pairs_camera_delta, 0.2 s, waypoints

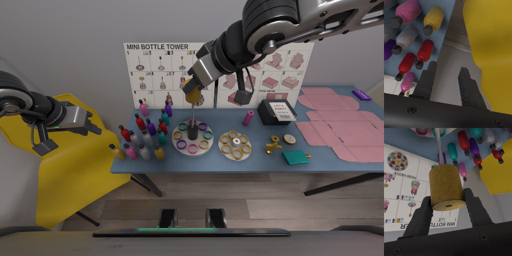R 6 -120 358, -47 12 88, -68 58 -44, 47. L -331 11 418, 0 34 94, -100 8 -3, 34. Base. Head 0 53. Camera 489, 0 -61 -79

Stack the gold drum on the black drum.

R: position x=+0 y=+9 z=+12 rotation rx=+0.5 ry=+0.0 rz=+0.0 grip=-10 | L: position x=+13 y=-10 z=+10 rotation rx=-2.5 ry=-0.9 rz=-3.7 | base forward=+0 left=+0 turn_left=+0.0
